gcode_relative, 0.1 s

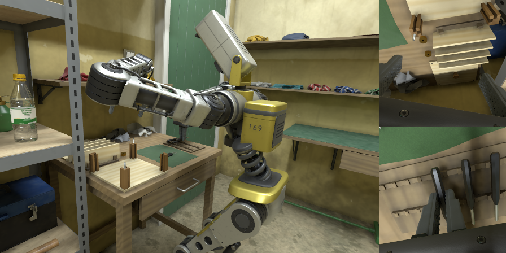R 412 -138 852, 0 0 -100, 100 -6 0, 10. L 407 248 1034, 43 1 -90, 33 93 17, 110. Base. Camera -298 791 1182, 57 -79 -22, -80 -59 6

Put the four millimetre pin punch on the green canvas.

T1 G91 G1 X-2.3 Y14.7 Z3.5 A0.0 B0.0 C0.2 S0.3
